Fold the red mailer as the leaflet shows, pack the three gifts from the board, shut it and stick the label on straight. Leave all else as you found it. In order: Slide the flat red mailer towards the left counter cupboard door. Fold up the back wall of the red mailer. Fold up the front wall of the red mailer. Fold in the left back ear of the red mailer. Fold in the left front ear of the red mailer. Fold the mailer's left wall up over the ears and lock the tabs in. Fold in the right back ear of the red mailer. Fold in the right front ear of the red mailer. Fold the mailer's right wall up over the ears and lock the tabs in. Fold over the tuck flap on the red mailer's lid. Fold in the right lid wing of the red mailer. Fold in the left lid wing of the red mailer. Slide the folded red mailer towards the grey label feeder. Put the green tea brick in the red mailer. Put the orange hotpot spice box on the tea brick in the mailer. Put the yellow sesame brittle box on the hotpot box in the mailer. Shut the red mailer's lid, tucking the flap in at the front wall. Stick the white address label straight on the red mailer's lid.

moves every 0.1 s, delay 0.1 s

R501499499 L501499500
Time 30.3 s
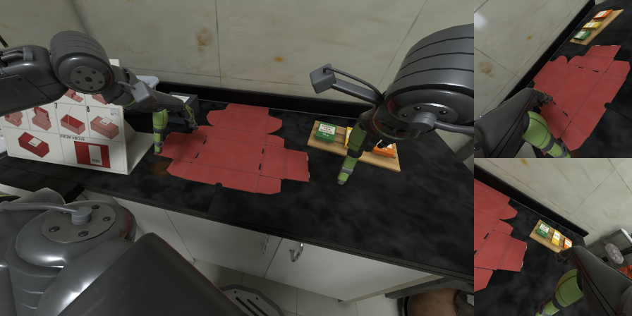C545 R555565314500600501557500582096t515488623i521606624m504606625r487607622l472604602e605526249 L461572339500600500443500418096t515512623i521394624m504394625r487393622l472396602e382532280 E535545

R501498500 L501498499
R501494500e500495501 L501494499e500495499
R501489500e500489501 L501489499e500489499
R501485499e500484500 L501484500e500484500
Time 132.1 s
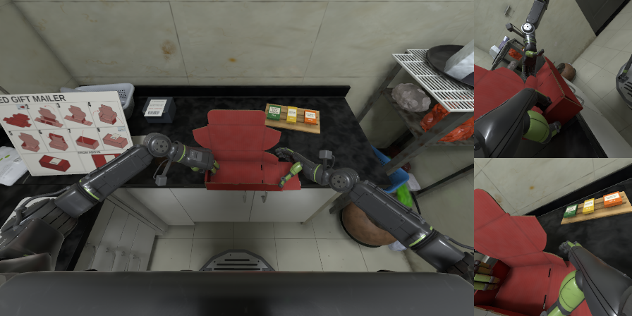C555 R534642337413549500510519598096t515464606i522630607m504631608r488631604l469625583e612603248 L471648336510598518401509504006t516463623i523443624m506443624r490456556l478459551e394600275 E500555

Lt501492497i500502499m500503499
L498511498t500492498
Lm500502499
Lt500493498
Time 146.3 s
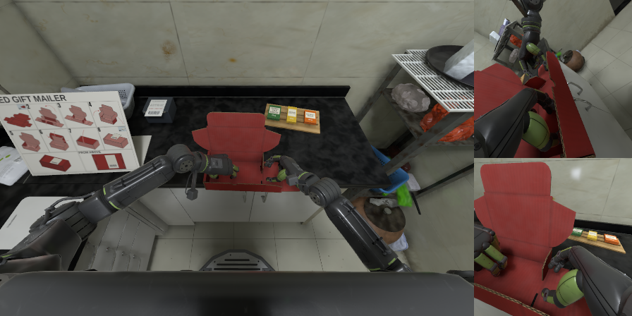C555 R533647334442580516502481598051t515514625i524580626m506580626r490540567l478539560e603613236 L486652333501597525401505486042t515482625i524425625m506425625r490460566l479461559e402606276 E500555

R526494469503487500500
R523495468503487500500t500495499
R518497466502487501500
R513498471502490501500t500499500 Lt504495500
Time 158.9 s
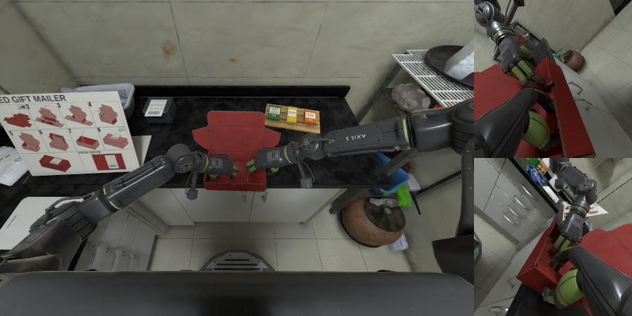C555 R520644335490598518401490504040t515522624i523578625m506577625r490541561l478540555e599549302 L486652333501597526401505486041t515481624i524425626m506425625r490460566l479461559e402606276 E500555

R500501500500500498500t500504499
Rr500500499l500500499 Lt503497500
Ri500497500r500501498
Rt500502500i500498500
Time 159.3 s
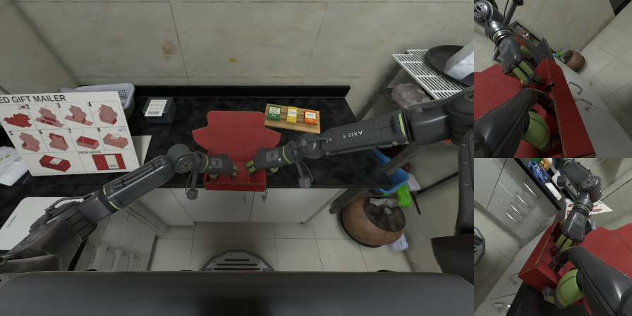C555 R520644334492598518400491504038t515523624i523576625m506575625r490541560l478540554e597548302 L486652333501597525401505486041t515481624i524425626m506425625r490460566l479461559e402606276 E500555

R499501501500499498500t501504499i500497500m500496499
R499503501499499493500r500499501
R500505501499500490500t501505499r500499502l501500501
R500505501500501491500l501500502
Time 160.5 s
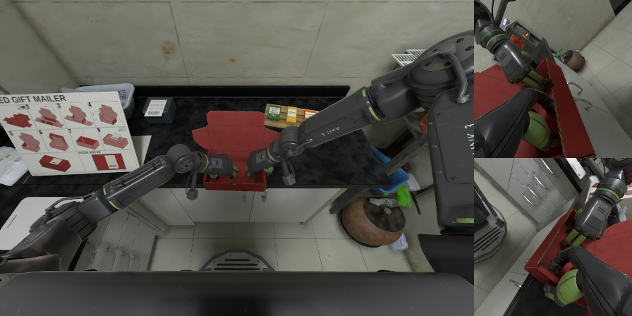C555 R520647335527595516404527503024t516529623i523568624m506567624r490541562l479540556e575536312 L486652333501597526401505486042t515481624i524425625m506425625r490460566l479461559e402606276 E500555

R502502501500500491500t501513497i500496500m500495500e491504503
R503503501500500494500t501515496m500495499
R504503501499500495500t500517495i499495499m500494499r499500499e499505501
R506503501499500498500t500518495i499494499e506508500 Lt504499501
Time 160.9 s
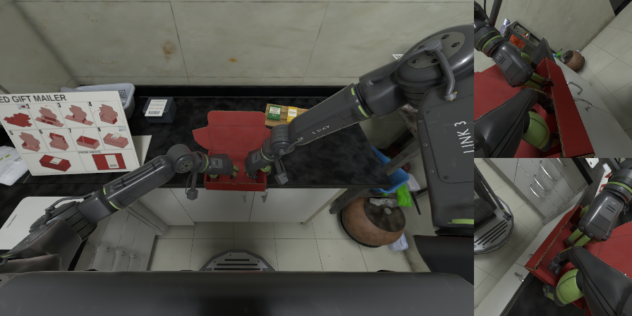C555 R521647335535592517406535503025t516528624i524569625m506568624r490541561l479540555e573536312 L486651333502597526401505486041t515480624i524425625m506425625r490460566l479461559e402606277 E500555

R507502501500501501500t500519494m500493499e516508497
R508501501500501504500e518510496
R507500501500500505500t501519494i499491498m500490498l500500499e521508494
R506500501500500507500e525513492 Lt503499501
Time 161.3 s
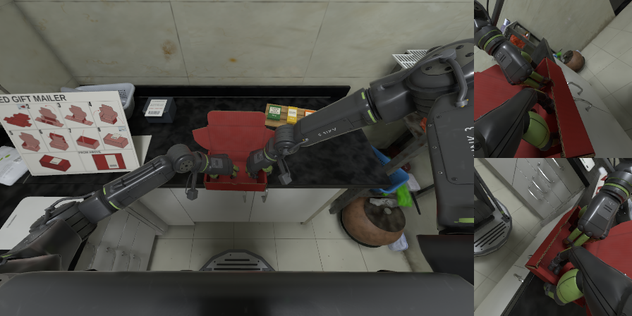C555 R522647335528594517404528503022t516532623i523569625m506569625r490541560l478540555e581540310 L486651333502597526401505486041t515481625i524425625m506425625r490460566l479461559e402606276 E500555

R505499501500500510500t501517493i499489497m500487495r500501499e533520488 Lt503499500
R505498501500500513500t501518493e537524484
R505498501500500514500t501520492i499486496m499485494e535526482 Lt503500500
R504497501500500514500e532526480
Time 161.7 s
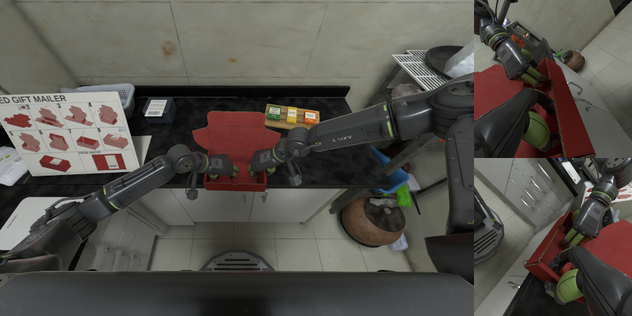C555 R522647335511598517401511503017t516535622i524568625m507567624r490542560l478540554e595550304 L486652333502597525401505486042t515482624i524425625m506425625r490460566l479461559e402606276 E500555

R503496501501500514500t501521492i498486496m499485494r500500499l501501499e529525479 Lt503499501
R503496501501501511500t502522491i498486496m499485494e520517484
Rt502524490r500500499e508507493
Rt502524490i498485496m500484494l500500499
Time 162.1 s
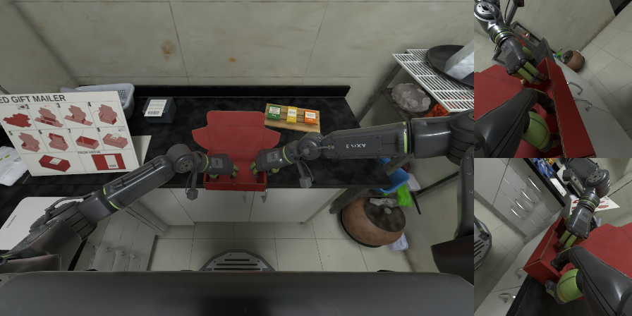C555 R523646335497598517400496503014t515536622i523565625m506564624r490542559l479541553e603557298 L486651333501597525401505486042t515482624i524425625m506425625r490460566l479461559e402606276 E500555

Rt503525489r500500499
Rt503527488i498485496m499484494
Rt503528486i499486495m499485493r500501499 Lt503498501
R499497501t503529486i499487495m499485493
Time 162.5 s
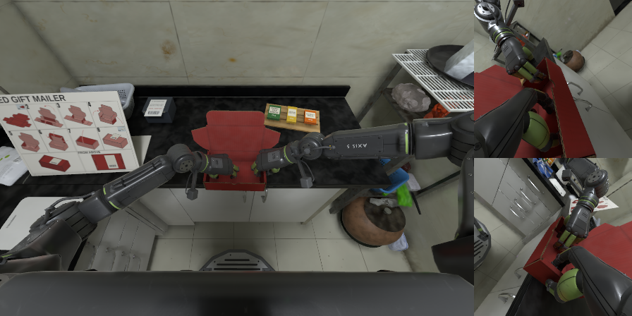C555 R523646335497598518400496503004t515539622i523558624m506558623r490542558l478541552e603557298 L486651333501597526401505486043t515482624i524425625m506425625r490460566l479461559e401606276 E500555

R498496501t504529486i499489496m499486493
Rt504530485i498488496m499485493r500500499l500501499
Rt504531483i498487495m500484492
Rt504532482i497486494m499483491 Lt503497500
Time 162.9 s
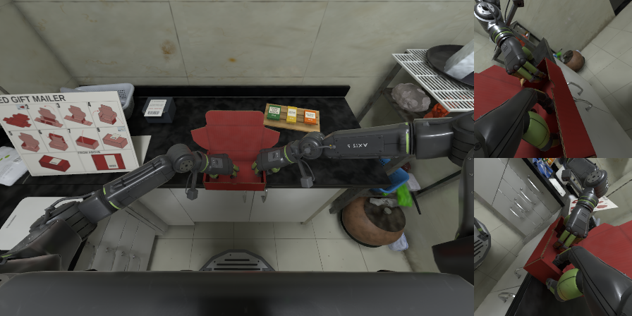C555 R523646335497598518400496503003t516540622i523558624m508558624r490542557l478542552e603556298 L486651333501597526401505486043t515483625i524425625m506425625r490460566l479461559e401606276 E500555

R498497500
R498498500500500501500t503530485i498487495m498484492r500501499 Lt504496500
R499501502500500503500t504525489i500491497m505487494
R501506503500500505500t504520492i500493498m505489495l500500499
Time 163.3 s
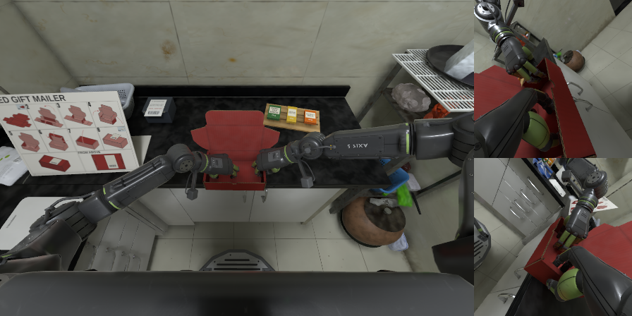C555 R523646335495598517400495503003t514539623i523557624m502558624r490543556l478542551e604558297 L486651333502597526401505486042t515482624i524425625m506425625r490460566l479461559e402606276 E500555

R501509502500500504500t502518493i499495498m503491495
R501512500t500515494i499496498m501492496
R500512500t500513496i499497499m501493497
Rt500511496i500497499
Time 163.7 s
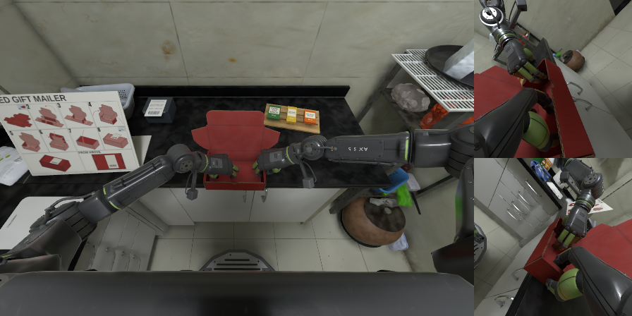C555 R523647336491598518400491503004t515539623i523558624m506558623r490543556l478542551e606562296 L486652334501597526401505486042t514482624i524425625m506425625r490460566l479461559e402606277 E500555

Rt502512496i500496499m500495499
Rm499496499
Rt502512496
R501509500t501510496i499497499 Lt505497500
R501510500t501509497i499498499 Lt506497500
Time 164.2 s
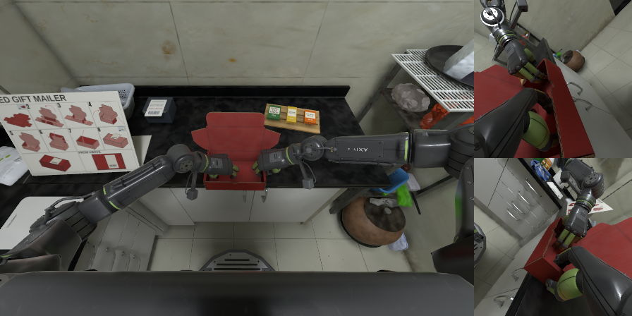C555 R523647336491598519400491503005t515538623i523558624m506558624r490543555l478542550e606562296 L486652334501597526401505486042t514481624i524425625m506425625r490460566l479461559e402606277 E500555

R501511500t501508498m500497499
hold
Rt501508498
Rt501508498i500499500m500498499
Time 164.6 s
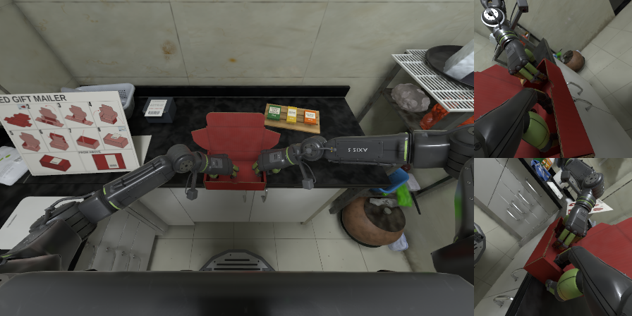C555 R523648336491598519400491503005t515537624i523558624m506558624r490544555l478542550e606563296 L486652334502597526401505487042t514481624i524425625m506425625r490460566l479461559e402606277 E500555

hold
Rt501507498 Lt507497501
Rt501506498i500499500m500499500
Rt501505498
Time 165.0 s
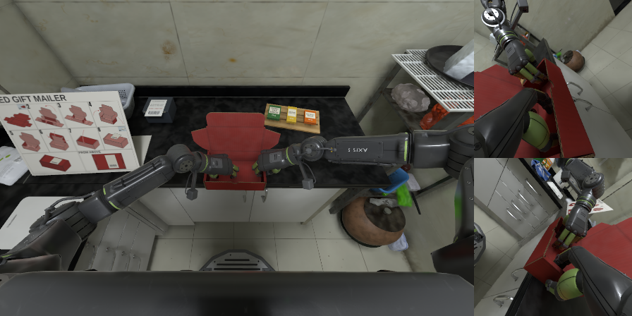C555 R523648336491598519400491503006t515537624i523558624m506558624r490544555l478542550e606563296 L486652334502597526401505487042t514481624i524425625m506425625r490460566l479461559e402606277 E500555

Rl501500501
Rt501504499i501500500
Ri500501500r500499502
Lt507498500
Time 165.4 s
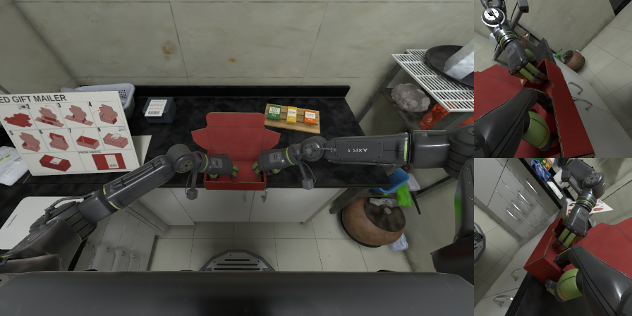C555 R523648336491598520400491503007t515537624i524559624m506558624r490544555l478542551e606563296 L486651334502597526401505487041t514481625i524425625m506425625r490460566l479461559e402606277 E500555

hold
Rt501510497i499497499m500496498r500499503l501499502 Lt508498500
Rt503523490i499490496m499490495
R503509500t505533483i498485494m499485492
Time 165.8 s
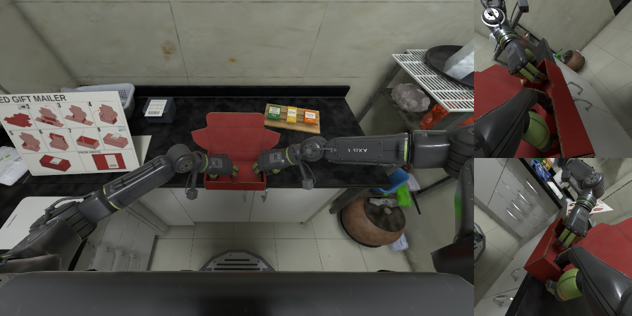C555 R523648336491598520400491503005t515538623i523557624m506558624r490542556l479541552e606563295 L486652334502597526401505487042t515481624i524425625m506425625r490460566l479461559e402606277 E500555

Rt504528486i498488495m499488494r500500501l500500499
R503509500497501498500t502518493i499493498m500492497l500500499
Rt500504499i500498499m500498499l500501500
R503509500t500499500i500501500m500500499l500500501
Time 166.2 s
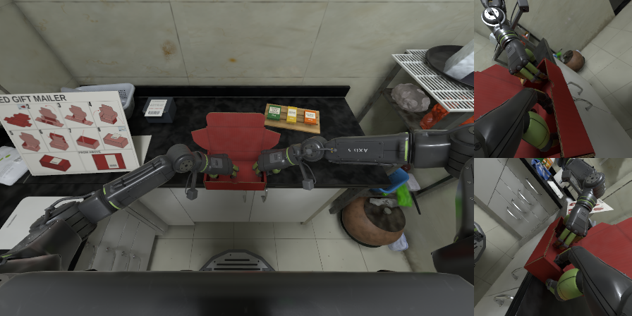C555 R524648336492598520400491503005t515538623i524558624m506558624r490543556l478541552e606562296 L486652334502597526401505487041t515481624i524425625m506425625r490460566l479461559e402606277 E500555

Rm499500500r500500501 Lt508499501
R503506500
R503497499t500499500m500501500
R502489500498500498500t500497500i500503500m500503500
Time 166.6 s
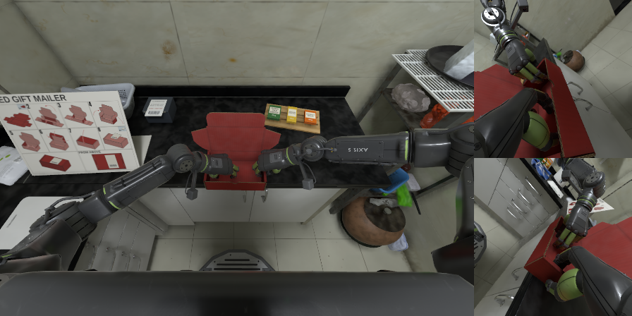C555 R524647335493598519400492503008t515537623i523560625m506561625r490543557l478541553e606561295 L486651334502597526401505487042t515481624i524425625m506425625r490460566l479461559e402606277 E500555

R500485500499500497500m500502499
R499487499499500496500t500494500i500505499m500504499r500499501l501500501
R499488499499500495500t500493501i500506500m501505500r500498503
R499487500499500496500t500492501i500507501m501506501r500497504l500500502 Lt506498501
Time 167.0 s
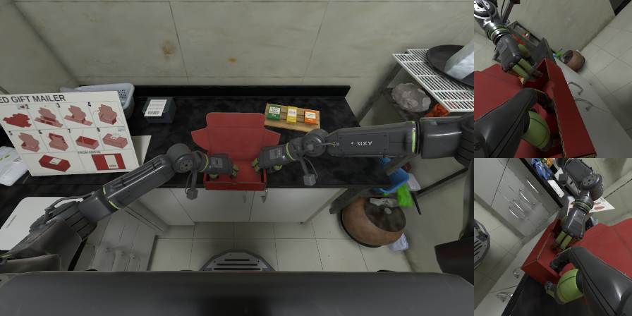C555 R524641335498598518400498503020t515531624i523566624m506565624r490541558l478541553e604553297 L486651334501597526401505486042t516482625i524425625m506425625r490460566l479461559e402606276 E500555

R499483500500500498500t500494501i500504501m500504501r500499506l501497503
R500479500t500493501i500504501m500505501l501498503 Lt506498500
R500476500t500495500r500501503l501499503
R499479500r500500502l500500502 Lt505498500
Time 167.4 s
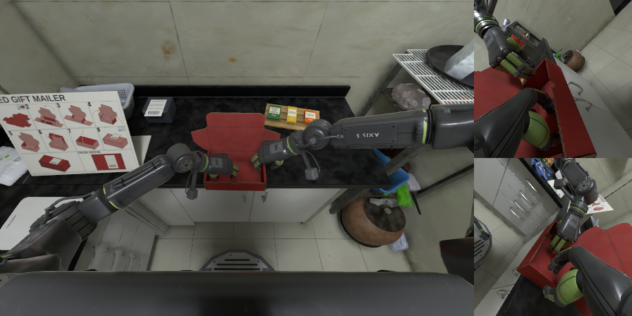C555 R524633335500598518400499503034t515522625i523571625m506571625r491540564l479539557e605548296 L486651333501597526401505486042t516482624i524425625m506425625r490460566l479461559e402606276 E500555

R499488500i500501500r500500502l500500502
hold
hold
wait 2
R500500500
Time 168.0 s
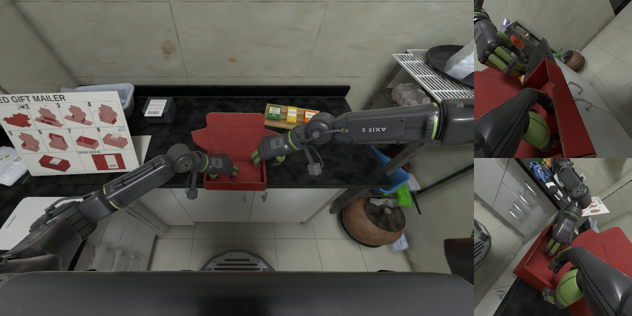C555 R524630335500598518400499503036t515521624i523572625m506572626r491540566l479539559e606546296 L486651333501597526401505486042t516482624i524425625m506425625r490460566l479461559e402606276 E500555

R500502500 Lt505498501
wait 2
Lt504498500
hold
R501498500t500495500i500505500m500505500 L498511498
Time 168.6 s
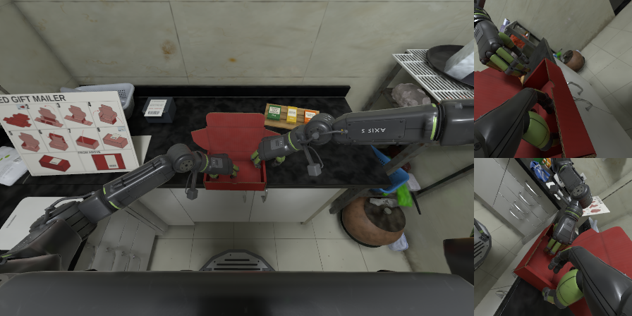C555 R524631335500598518400499503036t515521624i523572625m506572626r491540566l479539559e605546296 L486651333501597526401505486042t515482624i524425625m506425625r490460566l479461559e402606276 E500555

R506485496498503505500t500483500i500516500m500517500 L498503498
R511471491497508511500t500482500i500518500m500518500 L498494498t504501501i500497500m500497500
R514463489497510514500 L501492498499501498500
R514461488497510514500 L503493499500502499500t500505500i500496500m500496500
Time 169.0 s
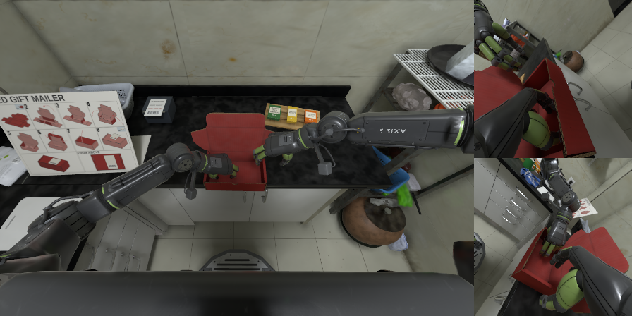C555 R528620332488598515402486513071t514504624i523590626m506590626r491540566l479539559e615546285 L486650332502597524401506487044t519482625i524423625m506422625r490460566l479461559e401605275 E500555

R512460491496509514500 L502497499t497505499i500497500m500497500
R511460495496509514500 L502499500500502500500i500497500
R509461499496510514500 L502500501500503500500t497505500i500496500m500497500
R508463501496510513500 L502499501t499504500i500496500m500496500
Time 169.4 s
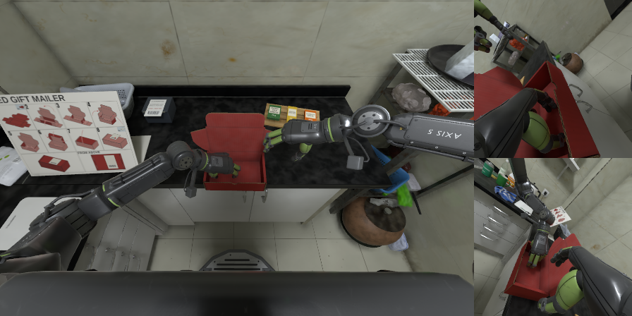C555 R532603330470594513410467528074t514502624i523591625m506591626r491540566l479539559e624548271 L487650333503597524401505490054t516487624i524419626m506419625r490460566l479461559e402605277 E500555

R504469506497509513500 L502500500500502501500t499505500i500496500m500495500
R498476511497508513500 L502500500500502501500t500504500i500496500m500496500
R491485520496509513500 L502499501500502500500t500505500i500496500m500496500
R484490528496510513500 L501499501500502500500t500504500i500496500m500496500
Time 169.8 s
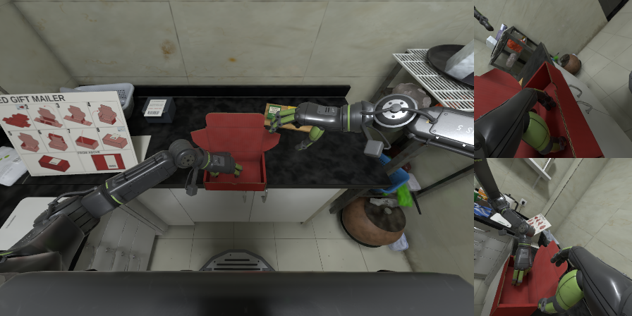C555 R531592335453588513423453542074t514502624i523591625m506591626r491540566l479539559e625549268 L488650334503597524400504493064t515493624i524413626m506414625r490460566l479461559e403604279 E500555

R481494532497510513500 L501500500500503501500t500504500i500496500m500495500
R480495533497510514500 L501500500t500504500i500496500m500496500
R480495533497510514500 L502500500500502500500t500505500i500496500m500496500
R480496531497509513500 L502499500500502500500t500505500i500495500m500496500
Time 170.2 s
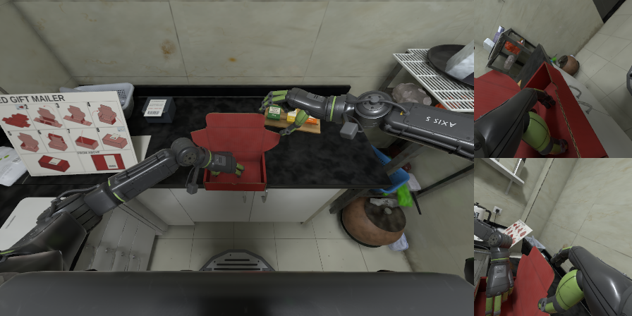C555 R523590350438577516441441555074t514502624i523591625m506591626r491540566l479539559e620556277 L489650334503597524400503497075t515498625i524408626m507408625r490460566l479461559e404604280 E500555

R484505519499506509500 L502499500500502500500t500505500i500496500m500496500
R489515507 L502499500501502500500t500505500i500495500m500495500
R492521500 L503499500501502501500i500496500m500496500
R492521498 L503500500500502501500t500502500
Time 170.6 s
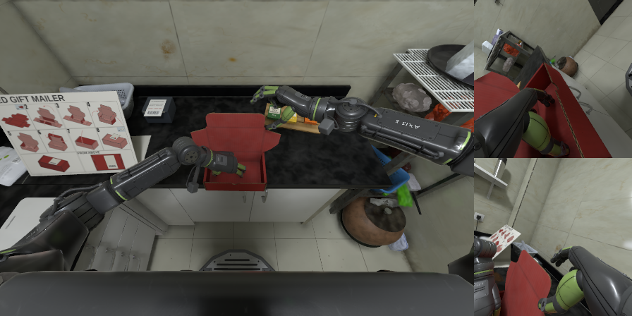C555 R517595355433572519449437559074t514502624i523591625m506591626r491540566l479539559e616565281 L490650334503597524400503500087t515504624i524402626m507402625r490460566l479461559e405604281 E500555

R492522498 L501504500
R492521499 L499508499500501500500
R494513499 L499511499
R497504499 L499511499
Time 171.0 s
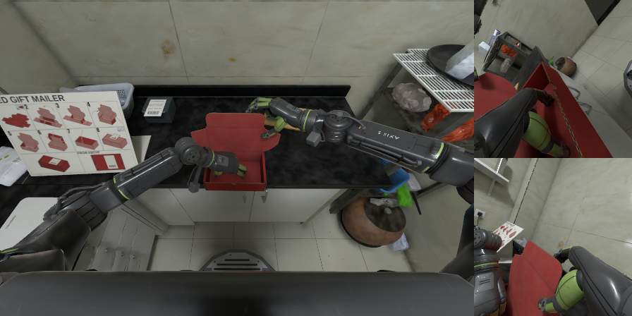C555 R514604355433572519449437558074t514502624i523591625m506591626r491540566l479539559e614571282 L491652335503597524400503501090t515506624i524401626m507402625r490460566l479461559e406604281 E500555

L498512499
L498512499
Lt501498501
Lt501497501
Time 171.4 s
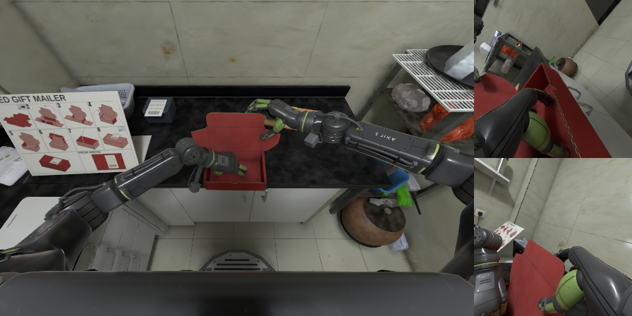C555 R514604356433572519449437558074t514502624i523591625m506591626r491540566l479539559e614572283 L491652335504597525400503501090t514507624i523402626m507402625r490460566l479461559e407605282 E500555

Li501499499
R498499500501494501500 Lt502496500
R497498501503487502500
R496498501504483503500 Li502499500
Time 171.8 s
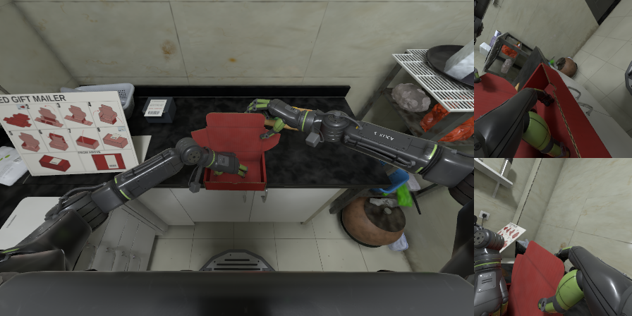C555 R513604356431571514444435552074t514502624i523591625m506591626r491540566l479539559e612575284 L491652335503597525400503501091t514507624i523402625m507402625r490460566l479461559e407605282 E500555

R496498501505483503500 Lt502495501
R496498501505483503500
R497498500505483503500 Lt502494501i501499500
R497499498506484501500 Lt502494502
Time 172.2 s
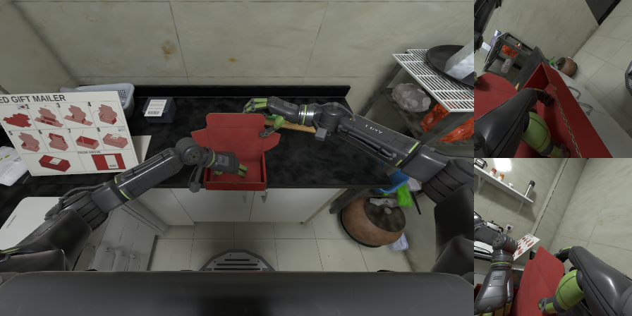C555 R512603355426567501436430532074t515502624i523591625m506591626r491540566l479539559e605580289 L491652335503597525400503501091t515507623i524401625m507402625r490460566l479461559e407605282 E500555

R497499495508485500500
R497499493510486499500 Lt502493502
R497499492511486497500 Li501499501
R496500491511486495500i502500500
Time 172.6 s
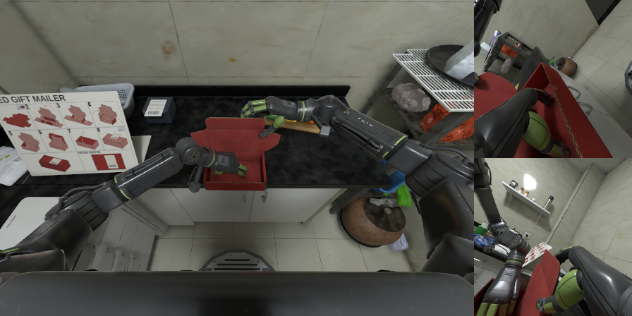C555 R511603352428569495431428508075t519501624i522591625m506591626r491540566l479539559e601580293 L491652335503597525400503501090t515507624i523401625m507402625r490460566l479461559e407605282 E500555

R496501491511487494500t494501500 Lt502493501
R496502491511487492500t492502500i503501500
R495503491511488490500t491501500i504501500 Lt502492502
R495504491511488489500t489501500 Lt502492502
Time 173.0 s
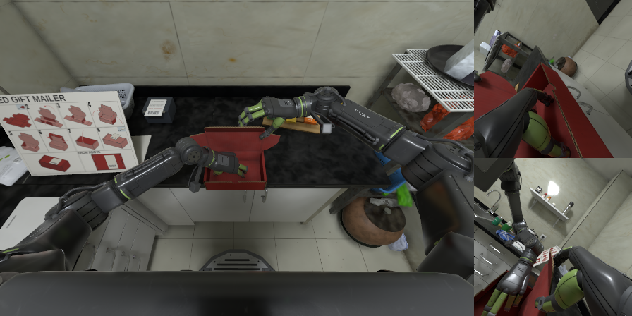C555 R510604348437577494424437486075t521502625i522592625m506591626r491540566l479539559e599576296 L491652336503597525400503501091t515507624i523401626m507402625r490460566l479461559e406605282 E500555

R495504491511488489500t488501500i504500500 Lt502491502i502500499
R496503495507491493500t488501499i504500500 Lt501494501i502498499
R497501498t488502499 Lt500491502i501502501m500503500r500500499
Rt496503500i501497501m500498500 Lt500485502i500506502m500506500r500500497l500500497
